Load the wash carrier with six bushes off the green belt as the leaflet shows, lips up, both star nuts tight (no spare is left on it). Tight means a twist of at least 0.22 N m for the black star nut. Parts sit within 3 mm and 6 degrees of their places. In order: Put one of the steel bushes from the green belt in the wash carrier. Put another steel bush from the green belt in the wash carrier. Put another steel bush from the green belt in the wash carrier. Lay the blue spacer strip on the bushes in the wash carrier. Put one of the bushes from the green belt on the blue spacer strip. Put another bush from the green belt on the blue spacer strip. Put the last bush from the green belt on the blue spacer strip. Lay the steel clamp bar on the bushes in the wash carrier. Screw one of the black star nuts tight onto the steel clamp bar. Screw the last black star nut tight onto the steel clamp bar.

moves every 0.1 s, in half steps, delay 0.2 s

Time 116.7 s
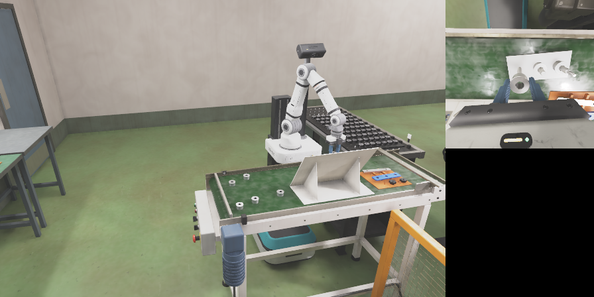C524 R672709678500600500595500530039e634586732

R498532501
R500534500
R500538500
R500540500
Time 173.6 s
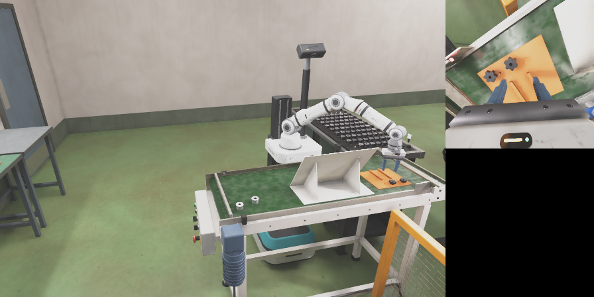C524 R738715629499600501402499520055e677624694

R507504485497492500500
hold
hold
hold
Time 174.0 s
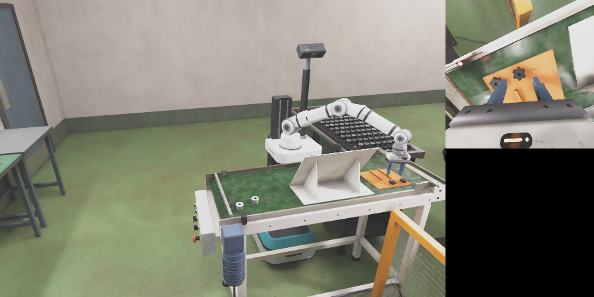C524 R741717623499600500401499510055e680633689

hold
R502512499500502500490
R502526499
R502538499
R500542500
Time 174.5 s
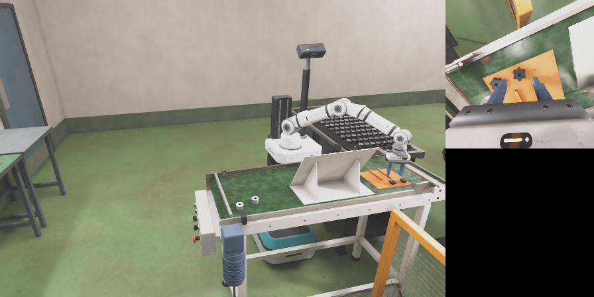C524 R741718623500600500401500511055e680633689

R500536500500500497500
R500528500
R500518500500500500500
R498510501
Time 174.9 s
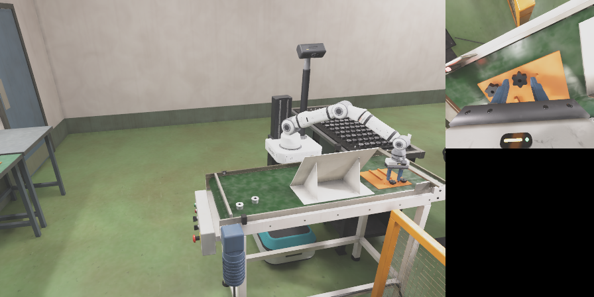C524 R741726623500600500401500511045e681637687

R501504502
R500500500
hold
hold
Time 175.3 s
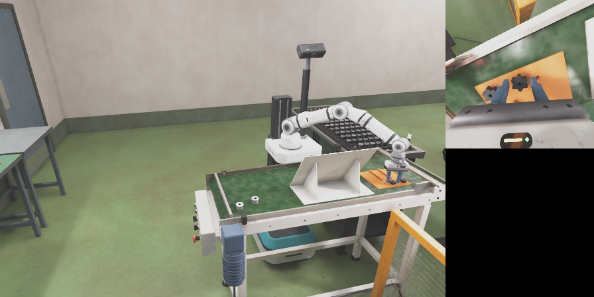C524 R741729623500600500401500511045e682638687

hold
R500500500500500500474
hold
hold
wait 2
